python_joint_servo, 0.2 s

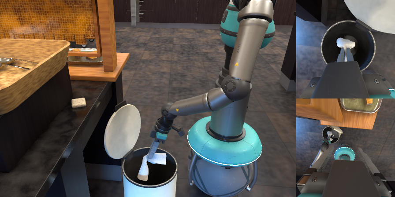R joints 105 11 -89 75 -76 97 -115, 439 22 930, 0 0 -100, 0 -100 0, 80. L joints 6 28 -38 71 14 -46 45, 354 237 410, 32 7 -94, 19 -98 -1, 6. Torso joints 96. Camera 271 1040 1116, 10 -88 -47, -99 -11 0
right.servo_j([1.840, 0.190, -1.558, 1.304, -1.331, 1.701, -2.010])
right.gripper.move(0.080)
left.servo_j([0.108, 0.485, -0.665, 1.231, 0.242, -0.811, 0.777])
left.gripper.move(0.006)
torso.move(0.096)

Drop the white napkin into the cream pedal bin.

left.gripper.move(0.005)
